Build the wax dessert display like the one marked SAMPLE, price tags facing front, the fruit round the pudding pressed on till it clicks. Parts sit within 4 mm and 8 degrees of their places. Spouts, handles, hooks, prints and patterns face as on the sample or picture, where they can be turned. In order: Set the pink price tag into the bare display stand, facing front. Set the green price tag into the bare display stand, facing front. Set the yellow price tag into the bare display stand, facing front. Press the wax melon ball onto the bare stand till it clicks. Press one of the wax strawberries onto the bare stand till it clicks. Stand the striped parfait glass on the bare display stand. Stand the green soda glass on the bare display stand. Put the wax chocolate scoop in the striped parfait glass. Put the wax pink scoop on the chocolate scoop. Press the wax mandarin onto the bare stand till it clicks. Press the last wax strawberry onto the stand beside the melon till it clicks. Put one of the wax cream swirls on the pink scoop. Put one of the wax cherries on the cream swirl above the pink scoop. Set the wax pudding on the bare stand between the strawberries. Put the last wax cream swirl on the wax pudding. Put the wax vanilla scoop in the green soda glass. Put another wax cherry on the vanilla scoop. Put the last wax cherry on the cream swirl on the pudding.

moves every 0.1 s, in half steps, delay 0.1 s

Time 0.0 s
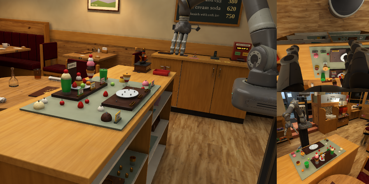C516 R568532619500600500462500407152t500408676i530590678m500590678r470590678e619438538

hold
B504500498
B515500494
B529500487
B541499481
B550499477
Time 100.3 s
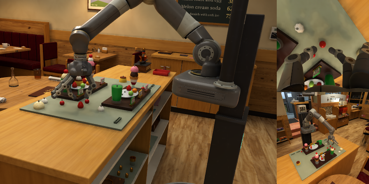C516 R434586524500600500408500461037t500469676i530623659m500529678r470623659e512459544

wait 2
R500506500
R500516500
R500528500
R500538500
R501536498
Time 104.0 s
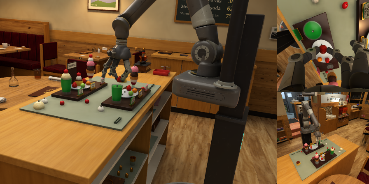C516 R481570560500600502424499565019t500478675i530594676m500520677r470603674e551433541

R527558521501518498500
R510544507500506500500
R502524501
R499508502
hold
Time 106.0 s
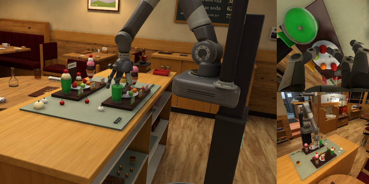C516 R484586562501600501432500573019t500478675i530594676m500520677r470603674e541438547

R501512498
hold
R500502500
hold
hold
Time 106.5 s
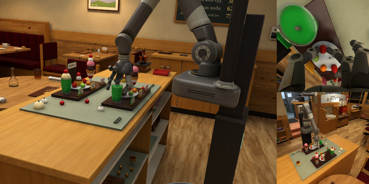C516 R484588562501600502432499573019t500478675i530594676m500520677r470603674e540439548

R500510500
R500518500
R500524500
R500528500
R498532499500500497500
hold
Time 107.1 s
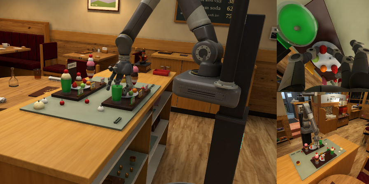C516 R484589562500600502432499573019t500479674i530594676m500520676r470603674e539439548

R500524500
R500516500
R500510500
R500504500
hold
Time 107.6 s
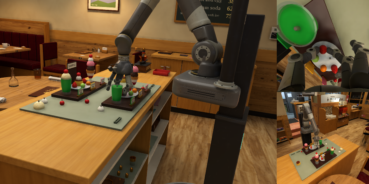C516 R484589562501600502432500573019t500478674i530594676m500520676r470603674e539439548

hold
R500502500t500516494m500475490r500504497
R498500499t500505498m500491497r500502499
Rt500499500m500501500r500501500
R500500500t500498500m500502500
R500490500t500497500m500503500
R498476499t500500499m500499500r500499500
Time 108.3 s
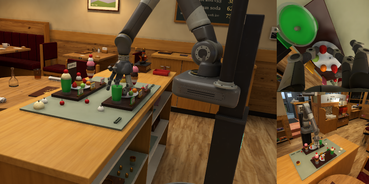C516 R484588562501600502432500573023t500477675i530594676m500523677r470602674e539439548

R498452496t500494500i500510495m500505500r500507495
R495430489500496500500t500492501i500520489m500506501r500515490
R486416471500486500500m500506501r500516489
R476416451500478500500t500495501i500514491m500504501r500513490
R462436429498468499500i500511492
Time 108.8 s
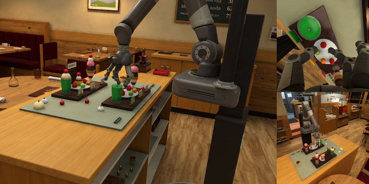C516 R482573559501600502428499570035t500470675i530611667m500528677r470615665e549433542

R452462412498460499500i500509493
R446494403498454499500i500507494r500505496
R447518402498454499500
R451542407498458499500r500505496e436528511
R457560416497462500500r500504496e428534513
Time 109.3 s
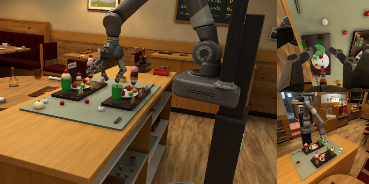C516 R469565535501600502407500538039t500468676i530623658m500530678r470620661e545434536

R466574437497470500500i500501500
R478576455499480502500
R488564475499488502500
R496544492
R500522500
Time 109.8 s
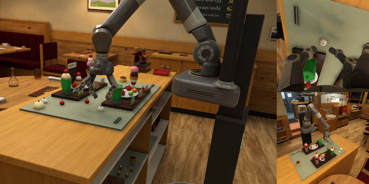C516 R461584519502600501401501513039t500468676i530625657m500530678r470624657e527444538

R500508500
hold
hold
hold
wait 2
R500508503
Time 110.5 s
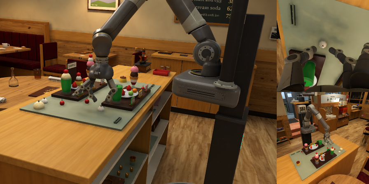C516 R461587519501600500401501513039t500468676i530625657m500530678r470624657e525445538

R500518503499498502500
R499530502
R499540502
R499538502
R500528500
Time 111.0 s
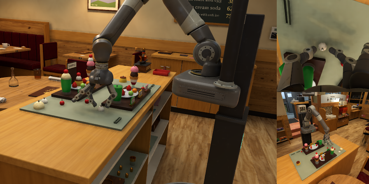C516 R461594519500600500401500512039t500468676i530625657m500530678r470624657e521448539

R500516500
R502506501
hold
Rt500499500
Rm500501500
hold
R500502500t500503500m500497500
Rt500504500m500496500
R500504500
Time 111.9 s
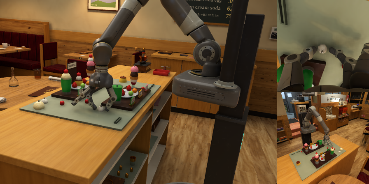C516 R461597519500600500401500512039t500468676i530625657m500530678r470624657e519450538

Rt500504500m500496500
Rt500504500m500496500
Rt500505500m500495500
hold
Rt500505500m500495500
Rt500506500m500495500
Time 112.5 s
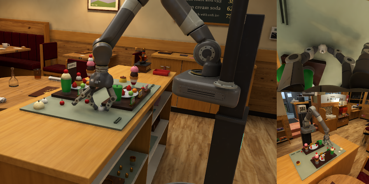C516 R461597519501600500401501512032t500470676i530625657m500525678r470624657e519450539

R497504500500500503500m500495500
Rt500502499m500498499
Rt500505498i500498501m500495498r500498502
Rt500508497i500494505m500491496r500493506
Ri500493506m500491497r500493506
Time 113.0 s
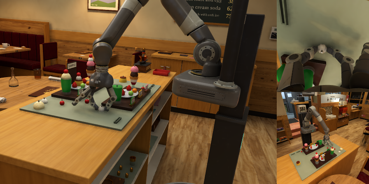C516 R461597519500600500401500512029t500470676i530623658m500522678r470623658e519450538

Ri500492506r500492506
Ri500492506m500493498r500492506
R497494500i500492506r500492506
R496480502i500492505r500492505
R501454506i500492505r500492505
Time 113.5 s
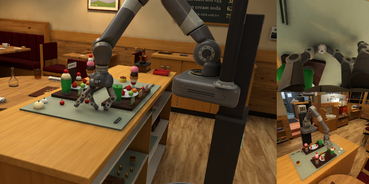C516 R461596519500600500401500512027t500471676i530612667m500522678r470611668e519450538

R506432512i500492505r500492505
R512414525500502500500i500492505m500492497r500492505
R516404543500506500500i500492504r500492504
R523404558498508499500
R531414571500508497500
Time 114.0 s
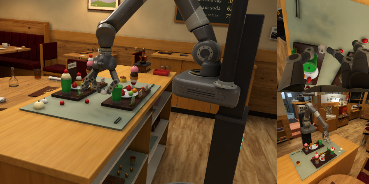C516 R463574527499600500401499515027t500472676i530599675m500522677r470599675e534440539

R534424580500508497500i500497501r500497501
R535430589500510497500
R538438595500510497500
R539446598500510497500
R540454599500510497500
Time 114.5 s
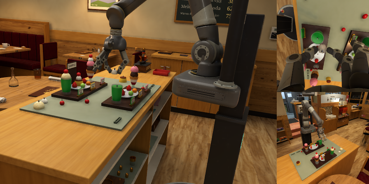C516 R474554551500600500403500523027t500472676i530595676m500522677r470595676e554431538

R543458602502512497500
R544464604502512497500
R543470606501510498500
R543478606500510497500
R544482607500512497500
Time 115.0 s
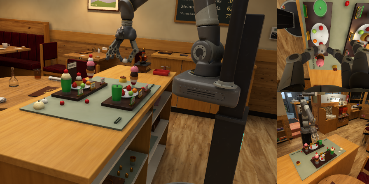C516 R486544580501600500406501533027t500472676i530595676m500522677r470595676e562429539

R543490609501512498500
R543498606501512498500
R539512594501510498500e499512543
R532524576501508498500
R521530549503506500500
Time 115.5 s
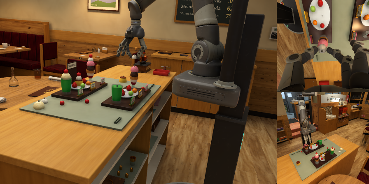C516 R497544608502600499410503543027t500472676i530595676m500522677r470595676e562431548

R509530526
R501518508
R502506501500500500500
R501502498
hold
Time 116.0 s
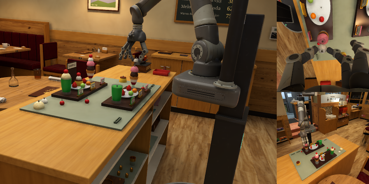C516 R500549613502600499411502545027t500472676i530595676m500522677r470595676e561433553

hold
hold
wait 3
R496500492
R492502487
R492506484500502500500
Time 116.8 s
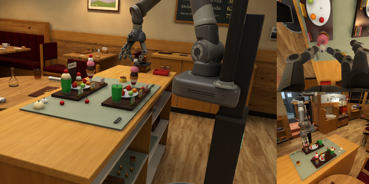C516 R499549612502600499411502545027t500472676i530595676m500522677r470595676e561433553

R493510485
R497512490
R498514496
R500516500
R500516500
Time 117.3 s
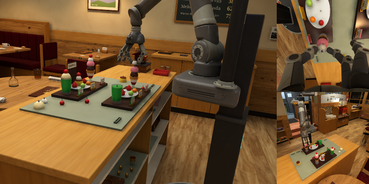C516 R497553609502600499411502546027t500472676i530595676m500522677r470595676e560433553

R500514500502500501500
R500512500
hold
R500502500
hold
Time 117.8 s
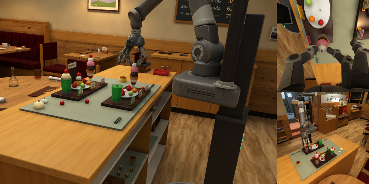C516 R498556609502600500411502546027t500472676i530595676m500522677r470595676e559434554

hold
Rt500503499m500496499
R500498500t500499500m500499500
Rt500498500m500501500
R500498500t500497500m500503500
R500490500t500496500m500504500
R503478502497500500500t500496500i500508496m500506500r500508496
